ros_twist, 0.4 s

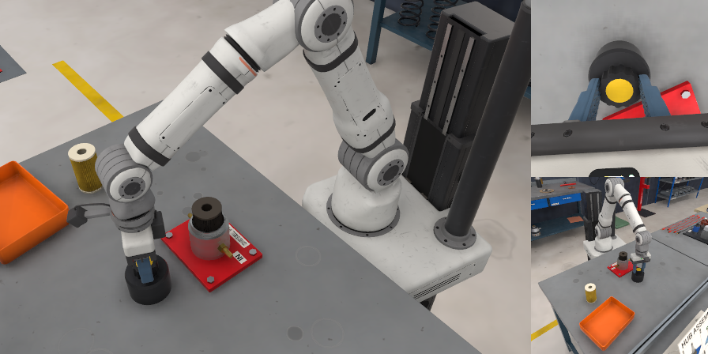R 561 19 71, 1 -1 -100, -19 -98 0, 45. Base. Camera 641 642 846, -33 -65 -69, -89 46 0

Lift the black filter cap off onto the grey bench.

twist: {linear: {x: 0.000, y: 0.000, z: -0.012}, angular: {x: 0.00, y: 0.00, z: 0.00}}
gripper: {position: 0.035}
cmd_vel: {linear: {x: 0.000, y: 0.000}, angular: {z: 0.000}}
